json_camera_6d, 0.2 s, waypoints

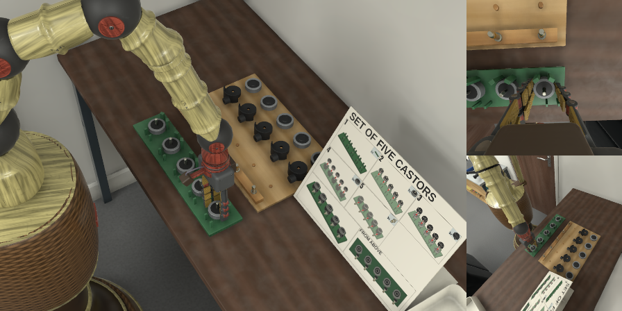R -40 130 1783, 1 64 77, 52 65 -55, 48. Base. Camera 1491, -1 -64 -77
{"arm": {"position": [-0.040, 0.130, 1.783], "rotation": [0.854, -0.405, 0.328, 0.521, 0.655, -0.548], "gripper": 0.048}, "base": [0.000, 0.000, 0.000]}

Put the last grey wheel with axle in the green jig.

{"arm": {"position": [-0.040, 0.131, 1.783], "rotation": [0.854, -0.404, 0.328, 0.521, 0.655, -0.548], "gripper": 0.058}, "base": [0.000, 0.000, 0.000]}
